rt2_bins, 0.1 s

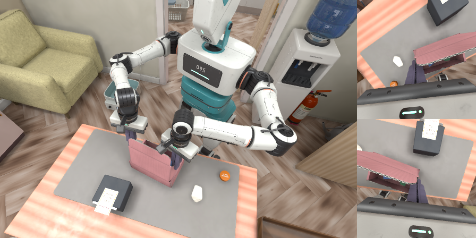R 554 -47 172, 13 3 -99, 42 -91 3, 2. L 509 155 172, 13 3 -99, 1 -100 -3, 2. Base. Camera 749 324 875, -49 -35 -80, -62 78 4

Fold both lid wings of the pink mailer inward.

0 125 129 126 133 124 114 254 126 126 127 129 121 141 254 128 128 128
